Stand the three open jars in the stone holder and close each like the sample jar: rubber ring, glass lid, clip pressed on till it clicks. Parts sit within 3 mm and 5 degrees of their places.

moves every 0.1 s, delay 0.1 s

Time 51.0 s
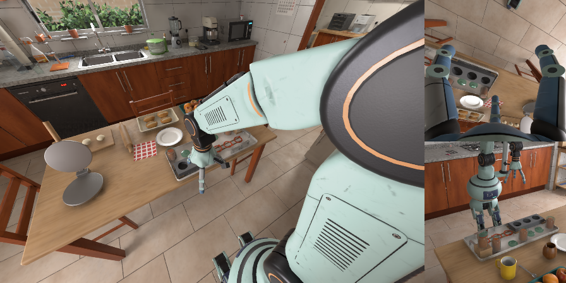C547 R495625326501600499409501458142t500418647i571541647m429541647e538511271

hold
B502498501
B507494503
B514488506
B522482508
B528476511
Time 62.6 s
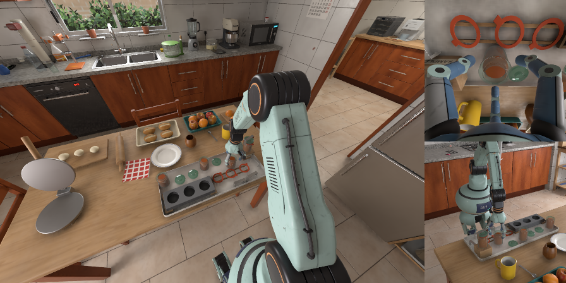C547 R531671376500600501401500511080t500452647i542524646m458524647e536541321

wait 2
Rt500512500i490494500m510494500
hold
Rt500512500i490494500m511494500
Rt500503499i496498499m504498499
Rt500508497i490494497m509495497
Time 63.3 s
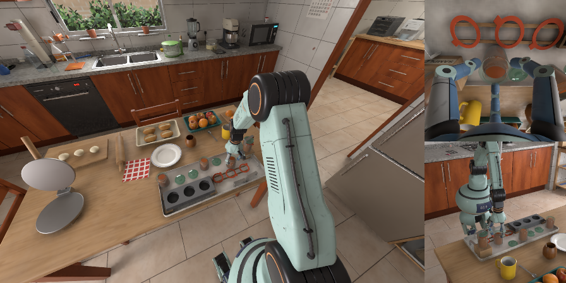C547 R531672376500600501401500511057t500464646i532519646m469518646e536541321

Rt500514495i483490494m516490494
Rt500517495i479488493m520488493
Ri480488493
R499495499
R498488498
R491481491
R480477480
R471480471
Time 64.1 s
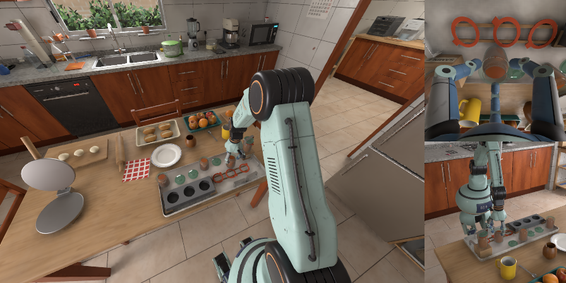C547 R530667375500600501401500511056t500464646i532518646m469518646e536538318

R466485466499500500500
R465489465
R465491464
R465492464
R464492464
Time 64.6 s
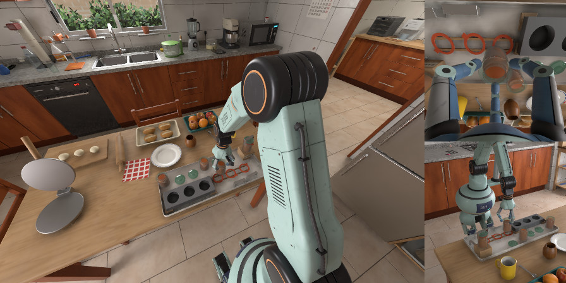C547 R510659355500600501401500511056t500464646i532518646m469518646e527527303

R464494465
R466498466
R473503472
R483510482
R492510492
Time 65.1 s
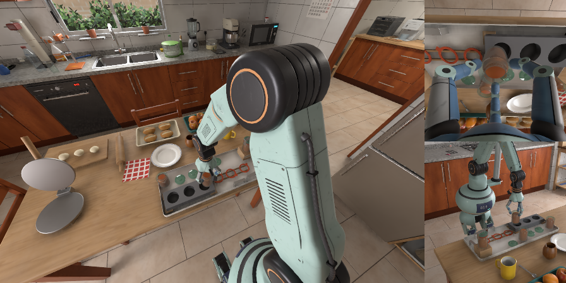C547 R493659338501600501401500511056t500464646i532518646m469518646e521525297

R497505497
Ri481487493
hold
hold
hold
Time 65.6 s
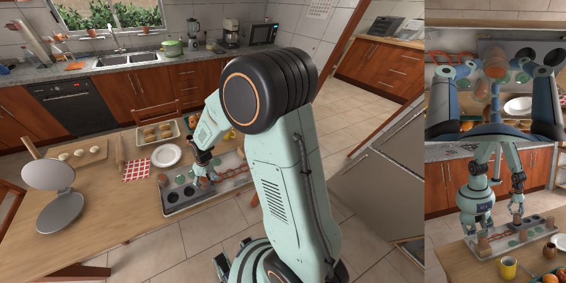C547 R492661337500600500401500511056t500464646i532518646m470518646e520526297

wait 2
R500500501
R499502503
R499503504
R499503504
R500503503
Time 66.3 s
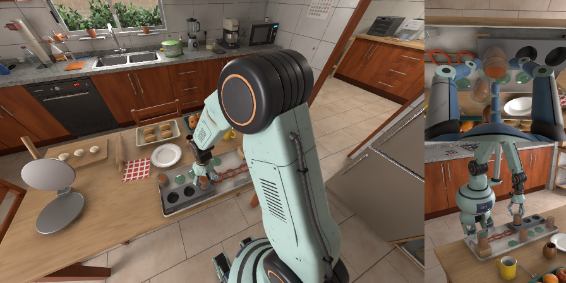C547 R492662338500600500401500511056t500464646i532518646m470518646e519527299

R500504502
R500504500m518488493
R500505500
R500505500
R500505500
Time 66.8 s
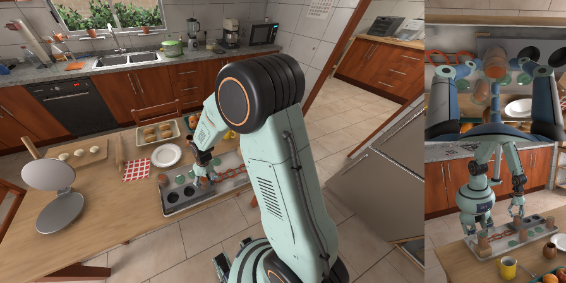C547 R492665339500600500401500511056t500464646i532518646m469518646e518529301

R500504500
R500504500
R500505500
R500505500
R500505500
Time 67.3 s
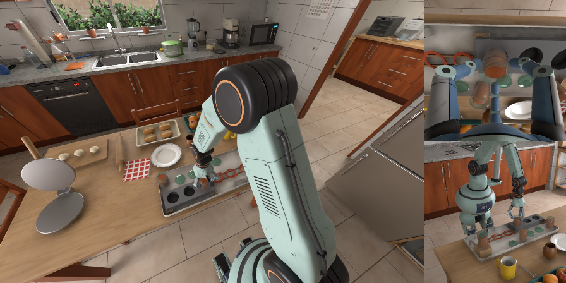C547 R492668339500600500401500511056t500464646i532518646m469518646e517531302

R500505500t500515495i482488493m517488493
R500504499t500507498i491494497m508494497
Rt500499500i500500501m500500501
Rt500498500i502501500m498501500
R500501500t500496500i504502500m497502500
Rt500492500i507505500m492505500
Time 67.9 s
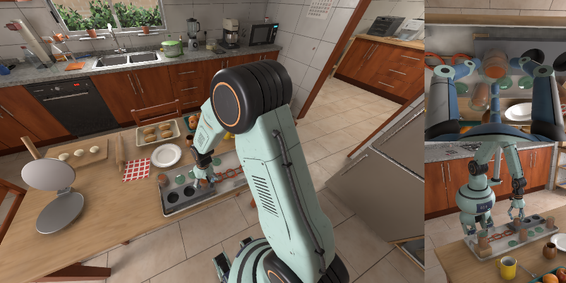C547 R492670339500600501401500511060t500462646i534519646m467519646e516531303

Rm492505500
Ri504503500m495503500
hold
hold
R500499500
R500492500
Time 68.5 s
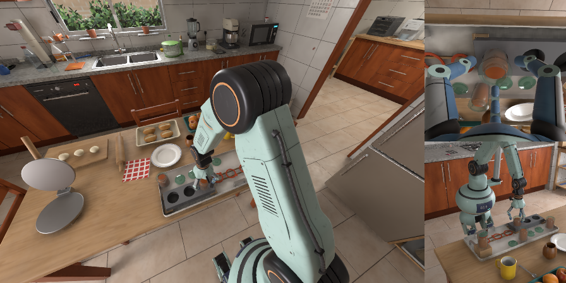C547 R492670339500600500401500511076t500454646i540523646m460523646e516531303

R500485503t500499500
R499483515
R499485531i501500500m499501500
R498491544
R498496550t500499500
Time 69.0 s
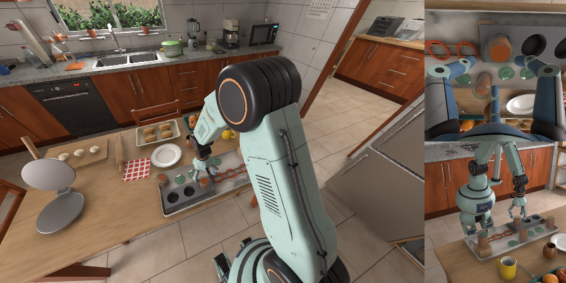C547 R491663348500600500401500511077t500454646i540523646m460523646e519530303

R498500551
R498503549t500499500i501501500m499501500
R498506537
R499508523m499500500
R499505510
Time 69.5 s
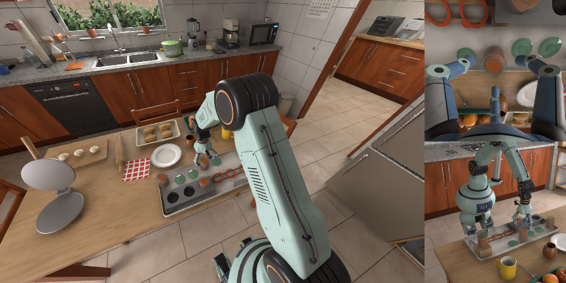C547 R490664372500600500401500511079t500453646i541524646m459524646e518542316

hold
R500500500
hold
hold
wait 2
R500506499
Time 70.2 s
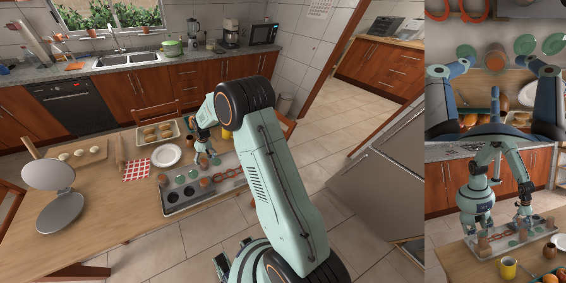C547 R490665373500600500401500511079t500453646i541524646m459524646e517542316

R501513498
R501516499
R501514500
R500508500
hold
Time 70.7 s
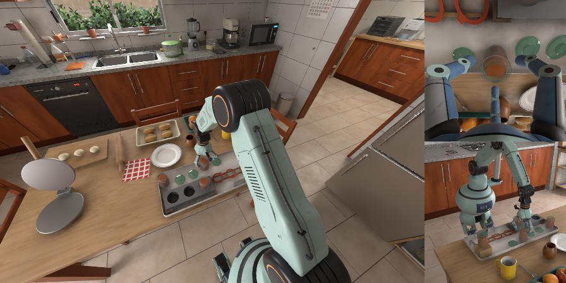C547 R491671373500600500401500511079t500453646i541524646m459524646e516546318

hold
hold
hold
Rt500512500i490494500m510494500
hold
Rt500512500i490494500m510494500
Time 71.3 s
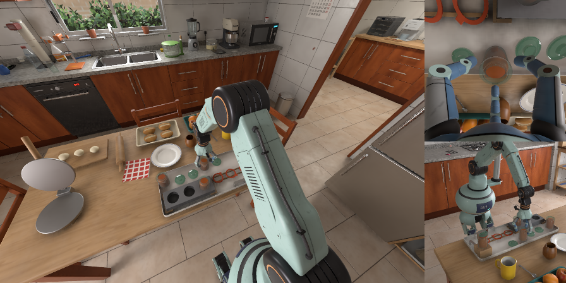C547 R490671373500600500401500511063t500461646i535520647m465520646e516546318

Rt500502500i496498500m504498500
Rt500507498i490494497m509495497
Rt500513496i482490494m517490494
Rt500516495i479488492m520488492
hold
R500495500i481489493m519490493
R500487500
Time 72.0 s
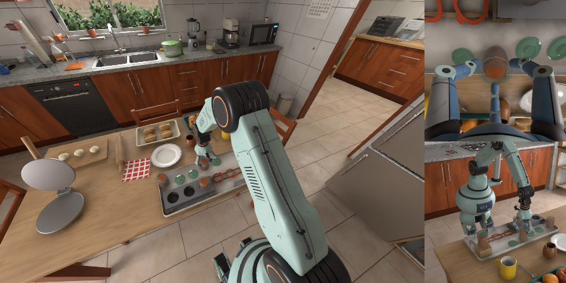C547 R490671373500600500401500511056t500464646i531518646m469517646e516545318

R500474499
R499459496
R495453489
R491456479
R486466468
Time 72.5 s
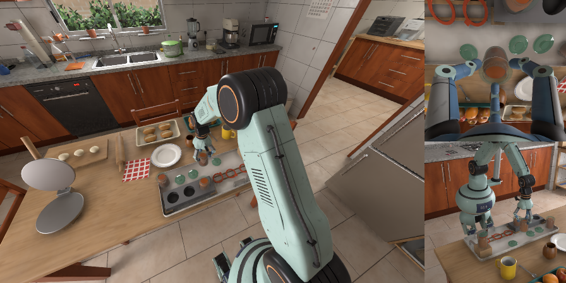C547 R488651368500600501401500511056t500465646i531518646m469518646e520533308

R483478459
R481488455
R480493453
R480499453
R480506453
